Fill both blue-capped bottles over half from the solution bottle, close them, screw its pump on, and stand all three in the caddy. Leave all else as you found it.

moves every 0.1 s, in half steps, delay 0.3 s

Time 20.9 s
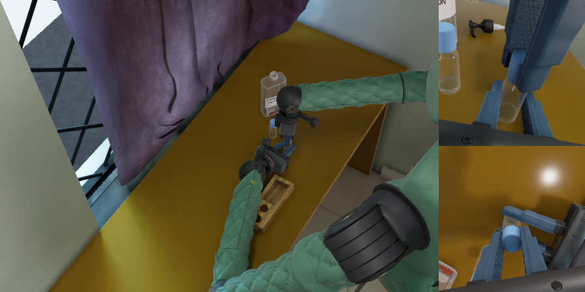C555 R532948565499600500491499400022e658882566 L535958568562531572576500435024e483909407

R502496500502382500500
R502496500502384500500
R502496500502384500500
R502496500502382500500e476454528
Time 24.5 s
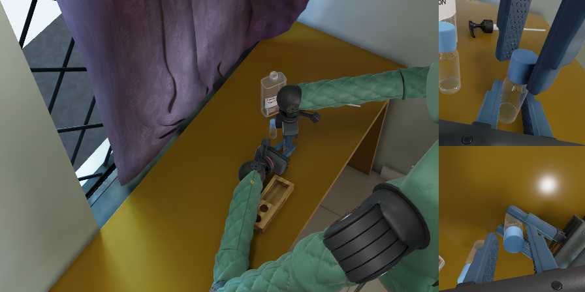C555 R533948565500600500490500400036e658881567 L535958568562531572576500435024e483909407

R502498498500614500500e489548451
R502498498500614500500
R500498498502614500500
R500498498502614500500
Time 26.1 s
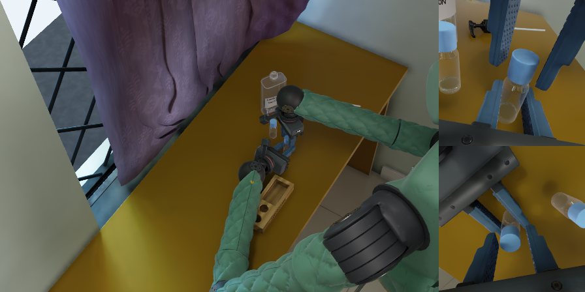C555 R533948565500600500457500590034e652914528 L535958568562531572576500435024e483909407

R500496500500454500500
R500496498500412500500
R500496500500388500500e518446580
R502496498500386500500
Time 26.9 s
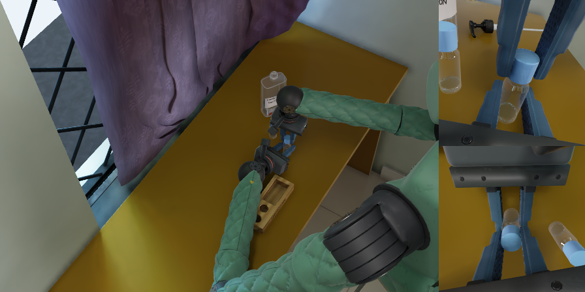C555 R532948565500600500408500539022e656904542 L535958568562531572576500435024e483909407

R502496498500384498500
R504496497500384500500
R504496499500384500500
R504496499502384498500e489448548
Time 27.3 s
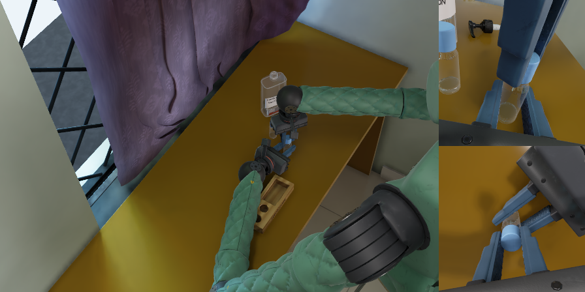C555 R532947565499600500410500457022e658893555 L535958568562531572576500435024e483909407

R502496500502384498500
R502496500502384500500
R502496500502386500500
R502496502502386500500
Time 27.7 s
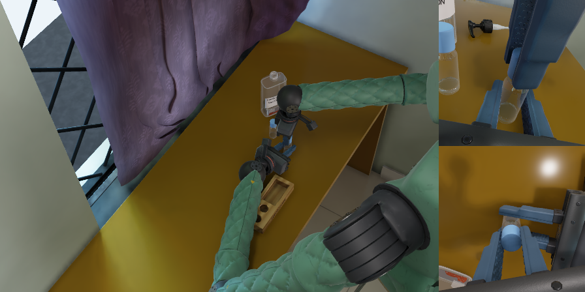C555 R532947565499600500471499404022e659883565 L535958568562531572576500435024e483909407

R502496502502384500500e481450533
R502496502502386500500
R502496502502384500500
R502496502502386500500
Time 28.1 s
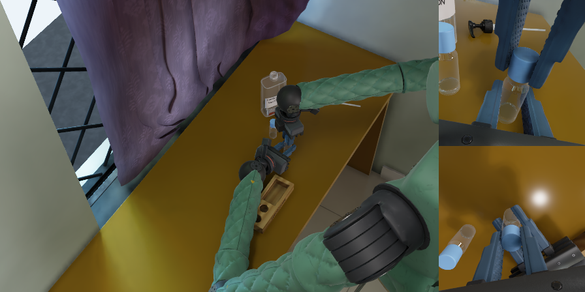C555 R532947565499600499552500414022e657873573 L535958568562531572576500435024e483909407

R502496502502386500500
R500496502502386500500
R500496502502384502500e475456524
R500496502502386502500
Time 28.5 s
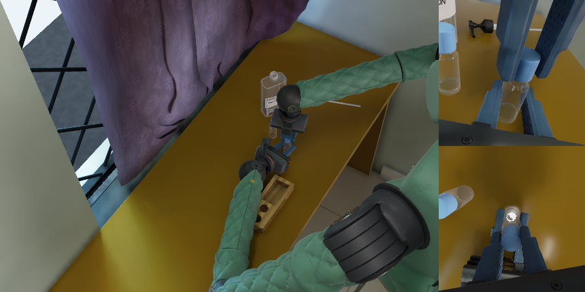C555 R533947565500600499598500481022e655864579 L535958568562531572576500435024e483909408

R500496500502386500500
R498496500502392500500
R498496500500432500500
R498496500500472502500
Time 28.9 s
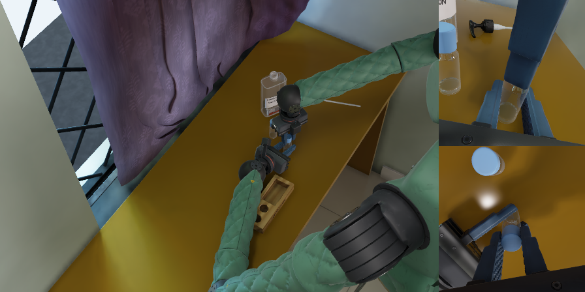C555 R533947565500600499581500559022e652855584 L535958568562531572576500435024e483909408

hold
hold
R498498500500502500514
hold
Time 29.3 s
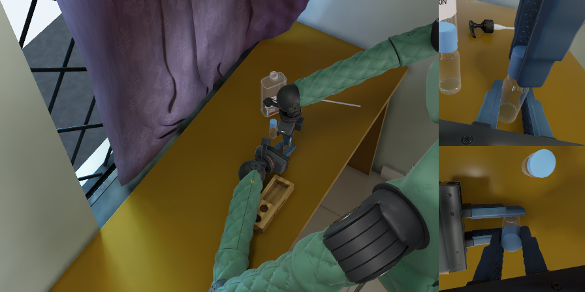C555 R533947565500600500541500591022e650850586 L535958568562531572576499435024e483909407

hold
hold
R500496498502508500500
R500496498502546500500
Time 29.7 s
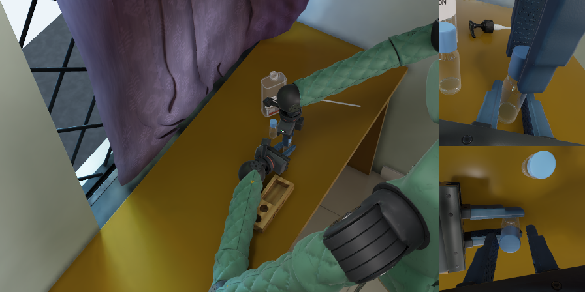C555 R533947565500600500540500591036e650850586 L535958568562531572576500435024e483909407

R501496496500588500500
R501498496500612500500
R502498498500614500500
R500498498500618500500e503540479
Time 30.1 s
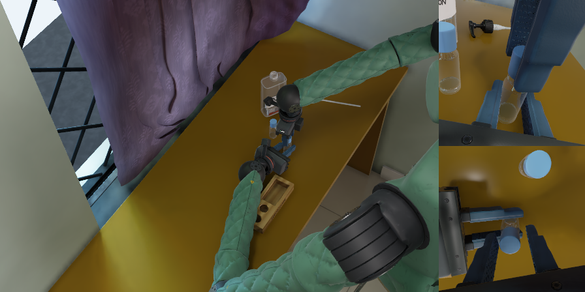C555 R532947565500600500552500586036e650851585 L535958568562531572576500435024e483909407

R500498500502614500500
R500498498502616500500
R501498496500614500500
R500498498500616500500
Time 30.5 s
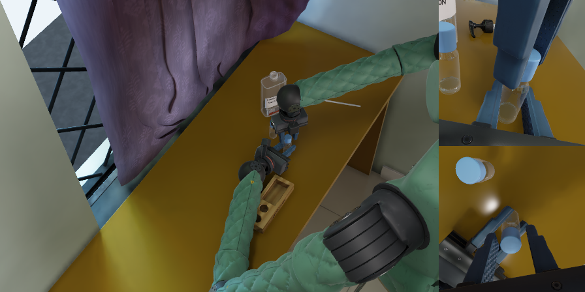C555 R533947565500600500598500521036e654859581 L535958568562531572576500435024e483909407

R500498498500616500500
R500498498500616500500e500542472
R500498498502614500500
R502498500502614500500
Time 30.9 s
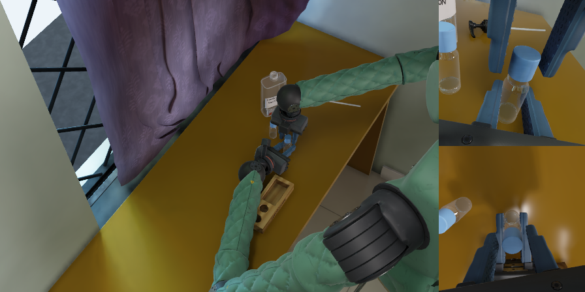C555 R533947565500600500581500442036e656868576 L535958568562531572576500435024e483909407

R502498498500614500500
R502498498500616500500
R499498496500614500500e492546461
R500498498502616500500
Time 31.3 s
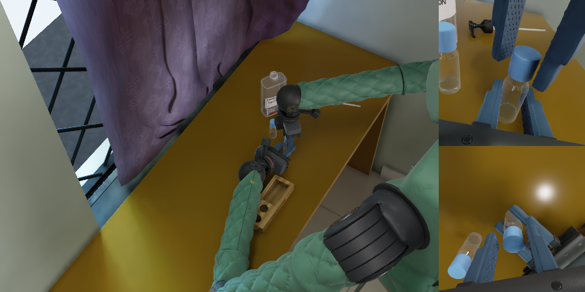C555 R533947565500600500512500401036e658877570 L535958568562531572576500435024e483909407

R500496500502614500500
R500498498500616500500
R500498498500614500500
R500498498500616500500e484550446
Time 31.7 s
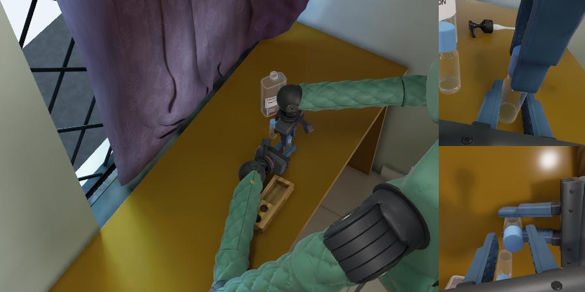C555 R533947565500600500443500418036e659887561 L535958568562531572576500435024e483909407

R502498498502614500500
R502498498502616500500
R499498496502614500500
R500498498500614500500e468548432
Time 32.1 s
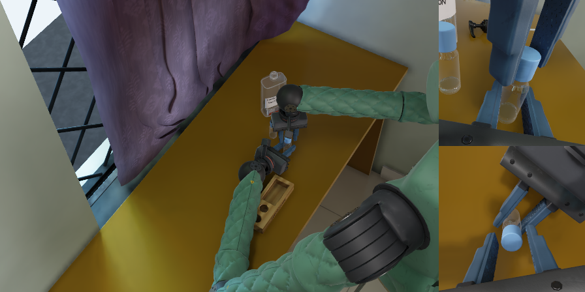C555 R532947565500600499400500497036e658898550 L535958568562531572576500435024e483909407

R500498498500608500500
R502498498502568500500
R501498496502528500500
hold
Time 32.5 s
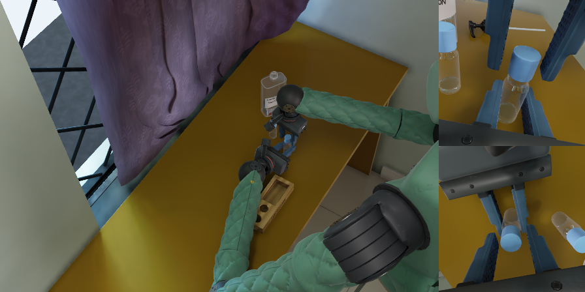C555 R532947565500600499431500573036e654909535 L535958568562531572576500435024e483909407

R500498500500500500464
hold
hold
hold
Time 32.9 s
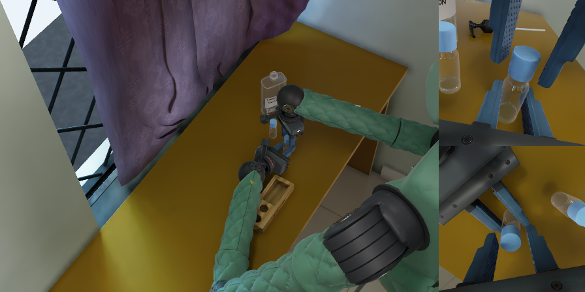C555 R533947565500600500457500590036e652913529 L535958568562531572576500435024e483909407

R502496500500492500500
R502496500500454500500
R500496500502410500500e514456569
R500496500500388500500
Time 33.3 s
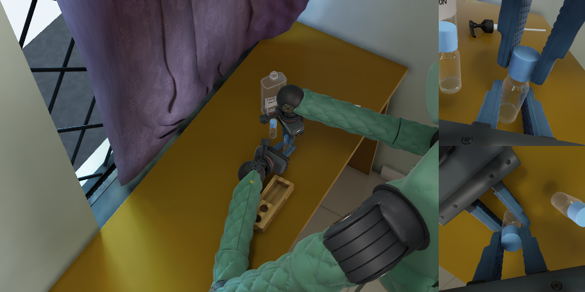C555 R533947565500600500457500590022e652913529 L535958568562531572576499435024e483909407

R502496500500384500500
R502496498500384500500e509444574
R502496498500386500500
R502496498500382500500
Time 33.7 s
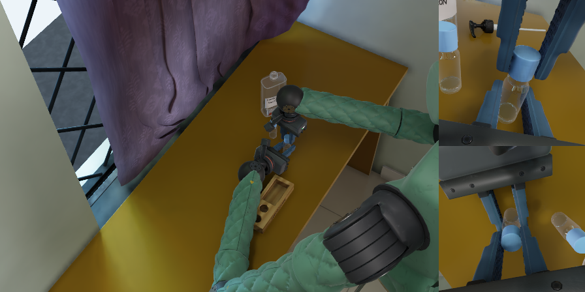C555 R532947565500600500418500557022e655906539 L535958568562531572576500435024e483909407

R502496498502384500500
R502496498502382500500e494444557
R502496498500386498500
R502496500500384498500
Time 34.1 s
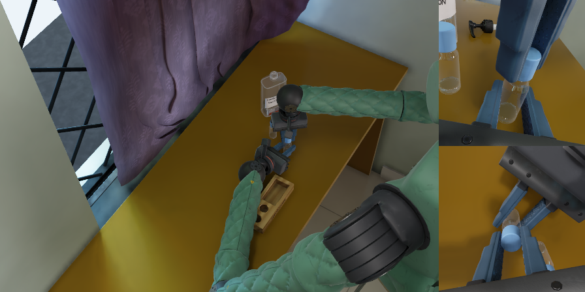C555 R532947565499600500403499478022e658895553 L535958568562531572576500435024e483909407

R502496500502386500500
R504496499502384500500
R504496499502384500500e486448541
R502496500502382500500
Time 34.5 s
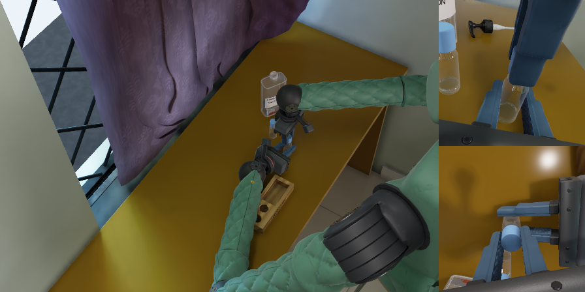C555 R532947565500600500451499413022e659885564 L535958568562531572576500435024e483909407

R502496500502384500500
R502496500502384500500
R502496502502382500500
R502496502502384500500
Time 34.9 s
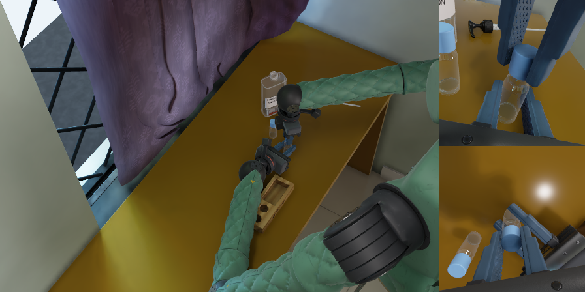C555 R532946565499600500532500405022e658874572 L535958568562531572576500435024e483909407

R502496502502386500500
R500496500502384500500e475456526
R500496500502384500500
R500496500502382500500
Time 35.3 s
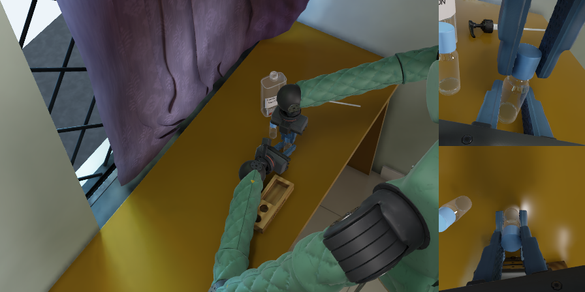C555 R533946565500600499592500460022e656865578 L535958568562531572576500435024e483909408

R500496500502384500500
R500496500502384500500
R500496500500392500500
R500492500500430500500
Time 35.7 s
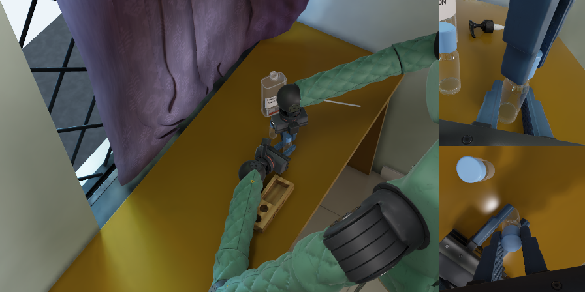C555 R533946565500600500591500541022e653857583 L535958568562531572576500435024e483909407

R498490500
R500490500
R500494498
hold
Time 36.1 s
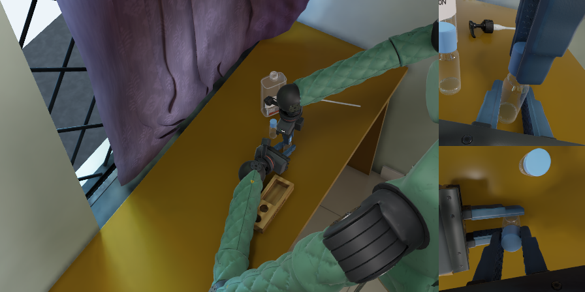C555 R533946565500600500543500590022e650850586 L535958568562531572576500435024e483909407

hold
R502478498500516502500e496494503
R508462499500532502500
R541468502500540500500
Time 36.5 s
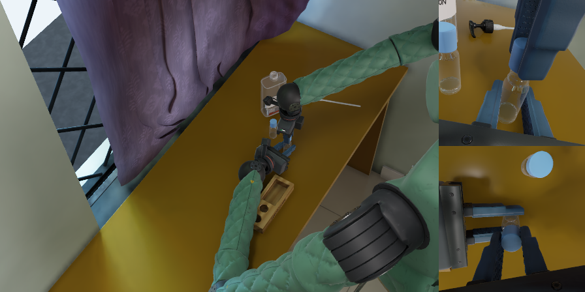C555 R533945565500600500541500591022e650849586 L535958568562531572576500435024e483909407

R576492505500540498500
R594518506500542500500
R590542505500540500500
R573570503500540500500
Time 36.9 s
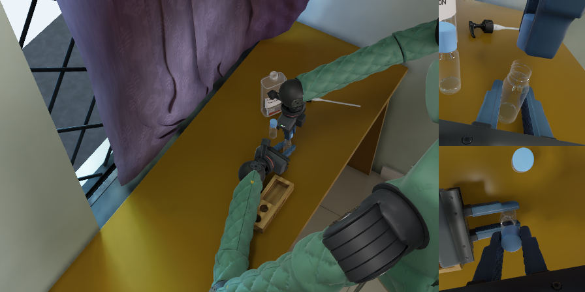C555 R536940566500600500557500582022e655848587 L535958568562531572576500435024e483909407

R551584503500540500500
R530576500500540500500
R516558500502538500500
R508542497502524500500
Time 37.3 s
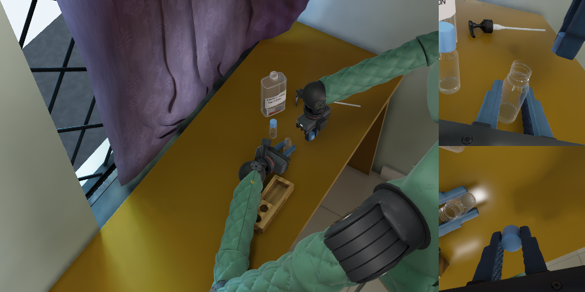C555 R554949567500600500578500562022e671851584 L535958568562531572576500435024e483909407

R504530497
R502514498
R502502498500500500500
hold
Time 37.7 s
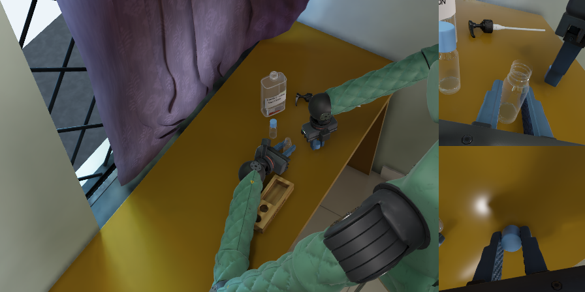C555 R558962568500600500591500541022e674859580 L535958568562531572576500435024e483909407

hold
R500498498500500500526 L500498498500500500534
hold
hold
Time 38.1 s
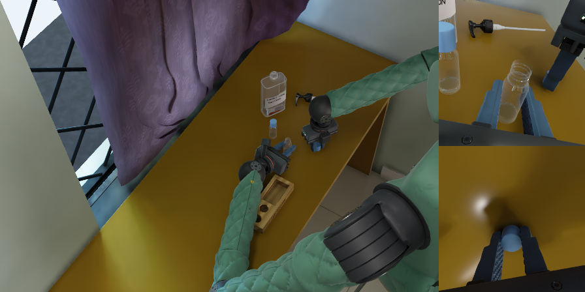C555 R559964568500600500591500540022e674860579 L535958568562531572576500435024e483909407

hold
hold
hold
R500488498500508500500 L500496498
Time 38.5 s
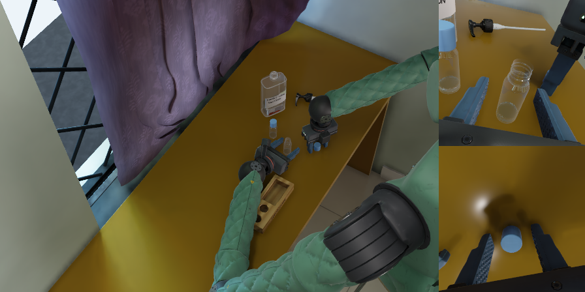C555 R558965568500600500591500540048e674860579 L535959568562531572576500435058e483909407

R500470498500524500500
R500446498500536500500 L493492491
R499420496500540500500e507480509 L482482476
R490404501500540500500e500474514 L463470471
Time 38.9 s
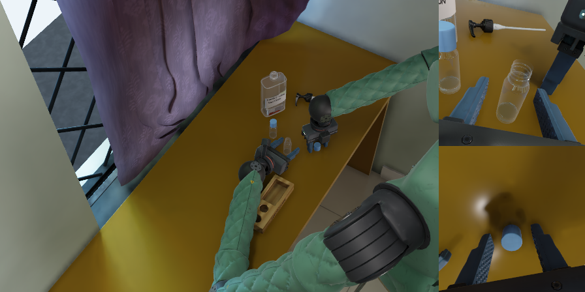C555 R558964568500600500592500538048e674860579 L535958568562531572576500435058e483909407

R475400508500540500500e486476514 L442456476
R452416517500542500500 L428450503
R429442527500540498500 L431454538
R414466535500540498500 L444464557
